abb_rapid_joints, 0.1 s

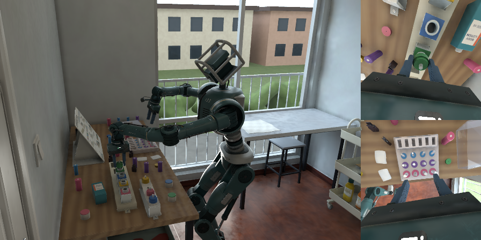R joints 73 69 -68 118 -105 90 26, 444 -317 200, 26 -4 -96, 33 -94 13, 62. L joints 78 17 -77 50 76 -90 139, 610 161 114, -1 0 -100, 95 30 -1, 38. Torso joints 372. Base. Camera 431 1626 853, -9 -94 -32, -100 10 1
T_ROB_R: MoveAbsJ [73.3,69.4,-68.0,117.7,-104.7,89.6,26.1], vmax, fine, tool0;
T_ROB_R: g_MoveTo 62.3;
T_ROB_L: MoveAbsJ [77.9,17.3,-76.9,50.1,75.6,-90.0,139.1], vmax, fine, tool0;
T_ROB_L: g_MoveTo 37.8;
Set_torso [372.4];
Set_base [0.0,0.0,0.0];

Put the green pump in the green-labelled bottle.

T_ROB_L: MoveAbsJ [76.9,17.0,-77.0,49.5,75.1,-88.9,138.8], vmax, fine, tool0;
T_ROB_L: g_MoveTo 22.2;
